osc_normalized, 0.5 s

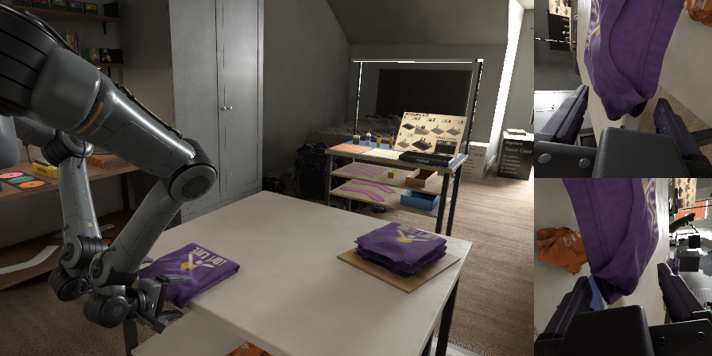R 401 -81 14, 93 1 -37, 37 0 93, 80. L 399 76 14, 93 1 -37, -37 0 -93, 80. Base. Camera -127 -750 577, 76 58 -29, 61 -80 1

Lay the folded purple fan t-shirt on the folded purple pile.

[0.081, 0.003, 0.021, -0.007, 0.010, 0.002, -0.24, 0.082, 0.001, 0.020, -0.006, 0.005, -0.002, -0.23, 0.000, 0.000, 0.000]
